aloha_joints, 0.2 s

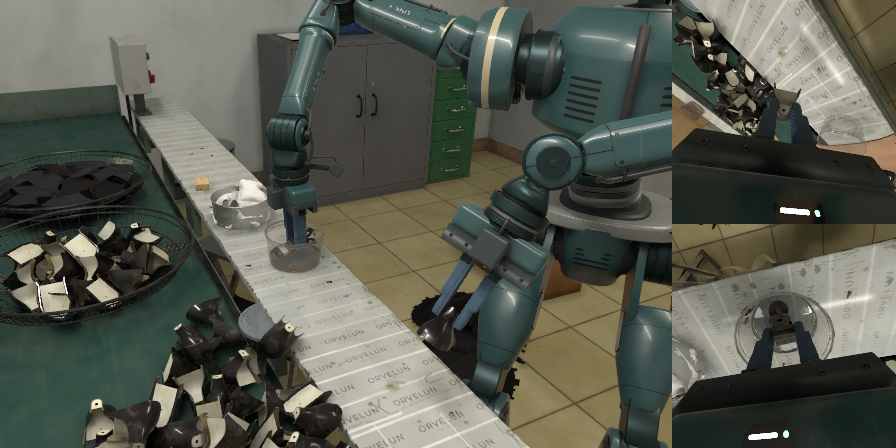R joints 5 111 -47 111 -79 46 -139, 264 -508 795, -3 4 -100, 58 82 1, 30. L joints 100 0 -110 79 -93 48 -100, 512 -141 896, 32 -36 -88, 14 93 -33, 19. Torso joints 342. Camera 1084 -10 1278, -81 -41 -42, -45 89 1
[1.744, -0.007, -1.921, 1.383, -1.622, 0.835, -1.749, 0.17, 0.087, 1.931, -0.822, 1.939, -1.370, 0.809, -2.428, 0.27, 0.342]

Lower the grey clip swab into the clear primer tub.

[1.745, -0.008, -1.922, 1.382, -1.622, 0.835, -1.750, 0.00, 0.069, 1.901, -0.819, 1.925, -1.403, 0.799, -2.411, 0.00, 0.342]
